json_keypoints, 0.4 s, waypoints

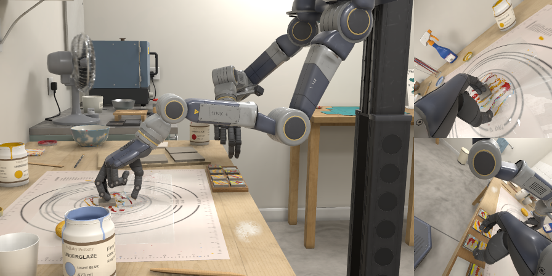R 351 83 936, 0 0 -100, 0 100 0, 46, tips 15 16 125, 24 77 126, 6 78 126, -10 40 66, -21 39 60. L 640 325 884, 3 0 -100, -98 -20 -3, 47, tips 15 -16 124, 23 -79 126, 6 -78 125, -10 -40 66, -22 -39 59. Base. Camera 486 1407 1206, -5 -98 -17, -100 5 0
{"right": {"points": [351.0, 82.8, 1056.4, 350.6, 49.8, 936.4, 350.7, 115.9, 936.4], "thumb": [15.0, 16.3, 124.5], "index": [23.7, 76.9, 125.6], "middle": [6.0, 77.7, 125.6], "ring": [-9.7, 40.1, 66.1], "little": [-21.0, 38.8, 59.6]}, "left": {"points": [636.6, 324.9, 1003.9, 607.3, 318.7, 882.9, 673.2, 332.1, 885.0], "thumb": [15.1, -16.4, 124.1], "index": [23.1, -78.7, 125.7], "middle": [6.1, -78.5, 125.1], "ring": [-10.0, -40.0, 66.1], "little": [-21.6, -38.7, 59.4]}, "base": [0.0, 0.0, 0.000]}

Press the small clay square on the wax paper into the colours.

{"right": {"points": [352.0, 83.4, 1056.2, 351.5, 50.1, 936.2, 351.6, 116.6, 936.2], "thumb": [15.2, 16.4, 124.5], "index": [23.6, 77.0, 125.5], "middle": [6.0, 78.2, 125.6], "ring": [-9.7, 40.3, 65.8], "little": [-20.7, 38.8, 59.6]}, "left": {"points": [638.9, 325.0, 1004.0, 606.0, 318.2, 884.0, 671.7, 331.5, 884.0], "thumb": [15.1, -16.9, 124.1], "index": [23.6, -78.3, 126.0], "middle": [5.6, -78.5, 125.6], "ring": [-10.0, -40.0, 65.9], "little": [-21.4, -38.6, 59.5]}, "base": [-0.1, 0.1, 0.000]}
